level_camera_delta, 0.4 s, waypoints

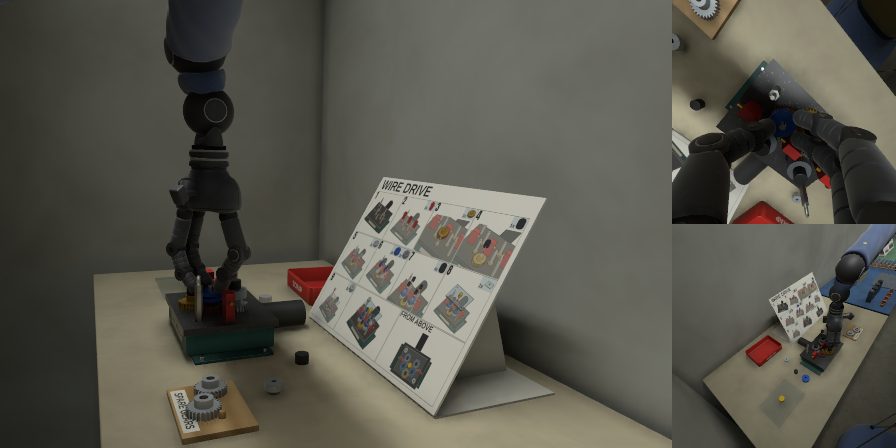R -196 217 868, 0 100 0, -90 0 44, 19, tips 0 -22 176, 15 20 178, -15 20 178. Camera 323, 0 14 99, 100 -3 0

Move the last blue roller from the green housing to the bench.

R500501500500500500493t500503500i500496500m500496500
